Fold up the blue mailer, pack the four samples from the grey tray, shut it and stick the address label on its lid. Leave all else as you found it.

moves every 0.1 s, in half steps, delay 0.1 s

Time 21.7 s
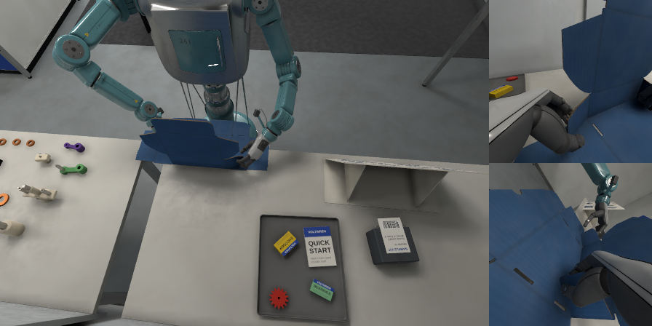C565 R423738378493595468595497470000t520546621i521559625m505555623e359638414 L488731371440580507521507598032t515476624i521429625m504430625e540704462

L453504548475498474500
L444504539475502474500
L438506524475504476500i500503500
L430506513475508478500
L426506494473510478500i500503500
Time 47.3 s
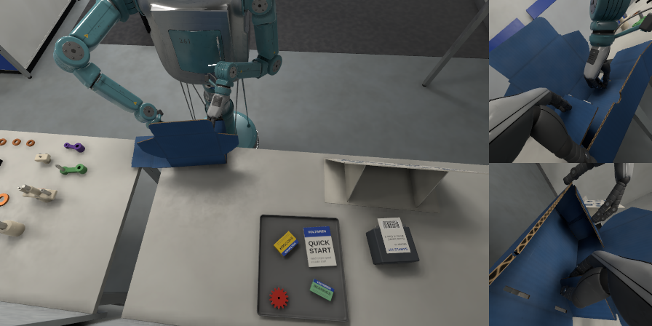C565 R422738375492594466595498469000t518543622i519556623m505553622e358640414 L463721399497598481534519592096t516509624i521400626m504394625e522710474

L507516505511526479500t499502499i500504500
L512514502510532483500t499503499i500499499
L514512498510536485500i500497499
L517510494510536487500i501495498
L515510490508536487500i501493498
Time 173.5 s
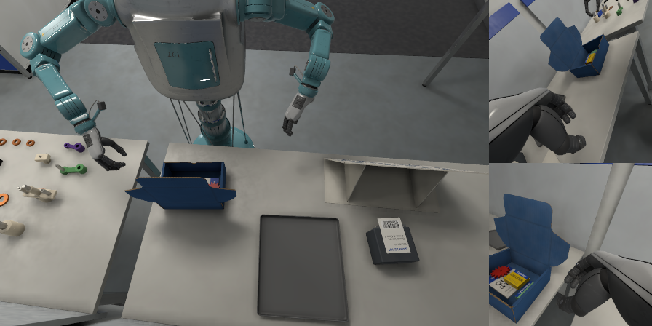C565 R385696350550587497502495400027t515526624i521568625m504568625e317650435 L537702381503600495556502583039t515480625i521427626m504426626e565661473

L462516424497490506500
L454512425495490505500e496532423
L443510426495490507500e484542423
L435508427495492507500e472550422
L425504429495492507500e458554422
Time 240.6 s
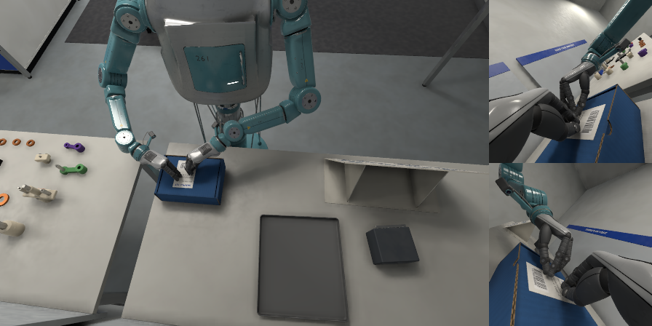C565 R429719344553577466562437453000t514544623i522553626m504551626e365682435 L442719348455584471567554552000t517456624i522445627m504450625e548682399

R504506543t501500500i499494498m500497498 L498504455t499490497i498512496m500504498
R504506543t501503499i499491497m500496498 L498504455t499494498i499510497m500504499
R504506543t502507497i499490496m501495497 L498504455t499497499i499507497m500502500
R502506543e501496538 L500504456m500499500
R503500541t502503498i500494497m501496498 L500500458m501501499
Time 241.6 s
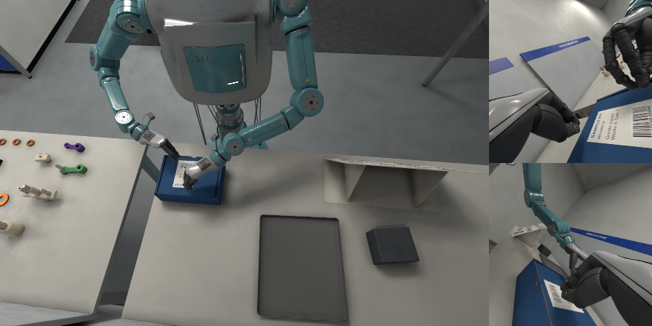C565 R423710361552578464561437451000t514539624i522550626m504553626e355671453 L448711332457586471566552554000t516458623i521447626m505449625e553670387

R413458514500518500500t500481500i500523500m500515499 L587466528509494493500t500522501i500479500m500480500e585462510
R413458514502518500500i499513498m500512500 L585468526509494495500m500488499e581462515
R413458514502518502500t500496500i499507498m500506500 L585468526507492495500e578458519
R413458514500518502500t501499500i499502499 L585466528507492493500t500502500m500497500e576454522
R417460515500516500500 L585466528509494493500
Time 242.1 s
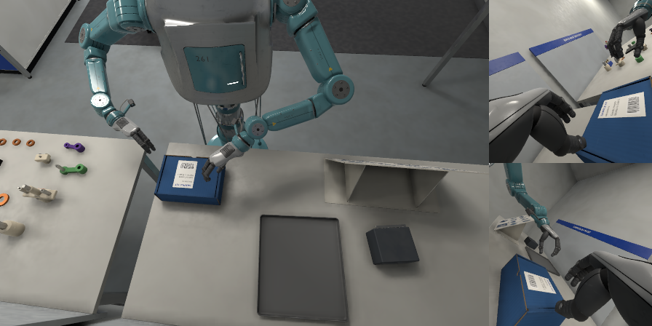C565 R401699365544579457553438441042t514518624i522575626m504574626e351660467 L470702339464589474565544561041t515481625i521425626m504426625e574660391

R446476511500510500500 L585468526509494493500
L580470523509494493500
R498500500500502500500 L550480515
R500500498
L502500500
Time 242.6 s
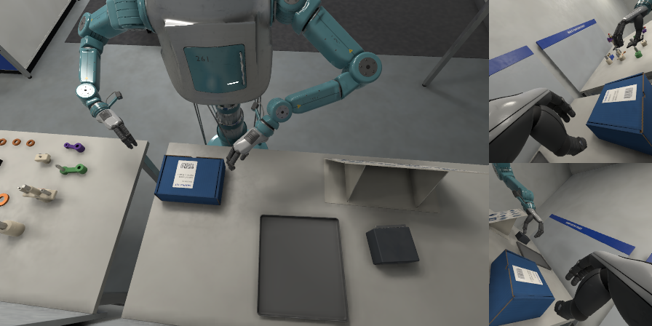C565 R392695367542579454549438438042t515518624i521575626m504575625e352658471 L488695345469592478564538567042t515482625i521425626m504425625e587650398

hold
hold
hold
hold
hold
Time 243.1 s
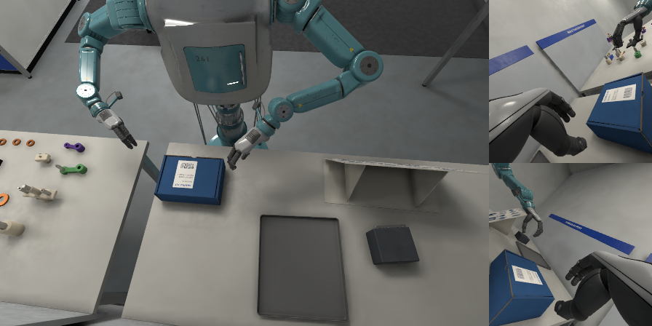C565 R391695367542579454549438438042t515518624i521575626m504575625e352658471 L488695345469593478564537567042t515482625i521425626m504425625e587650398

hold
hold
hold
hold
hold
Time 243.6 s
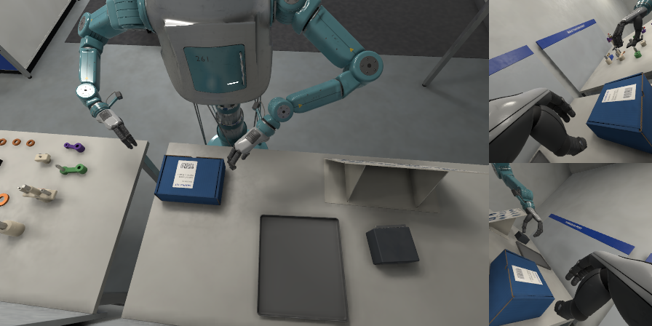C565 R391695367542579454549438438042t515518624i521575626m504575625e352658471 L488695345469593478564537567042t515482625i521425626m504425625e587650398

done
